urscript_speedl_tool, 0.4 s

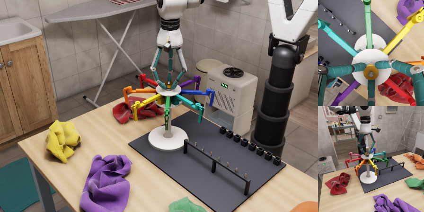R 32 559 1010, -1 100 0, -80 0 60, 24, tips 0 -17 198, 17 6 198, -17 10 199. Base. Camera 803, 0 54 84, 100 0 0

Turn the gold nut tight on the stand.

speedl(in_tool([-0.001, 0.001, -0.007, 0.00, 0.00, -0.37]), a=5)
rq_move(212)
set_thumb([0.000, -0.017, 0.001])
set_index([0.016, 0.003, 0.001])
set_middle([-0.016, 0.016, 0.002])
set_base([0.000, 0.000, 0.000])
